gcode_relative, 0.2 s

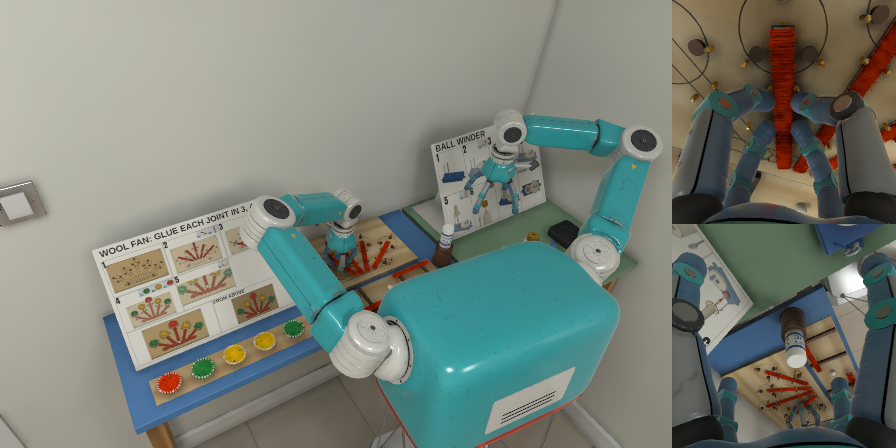R 378 -273 1019, -1 0 -100, -37 93 0, 126, tips 0 -73 123, 72 0 123, 0 72 123, -72 0 123. L 487 119 830, 6 4 -100, 96 -27 5, 21, tips 0 16 123, 18 0 123, 0 -18 123, -17 0 123. Base. Camera -418 555 1834, 69 -32 -65, -41 -91 2

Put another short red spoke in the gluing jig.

T2 G91 G1 X-0.7 Y-0.8 Z-2.3 A0.7 B-1.3 C0.1 S5.6
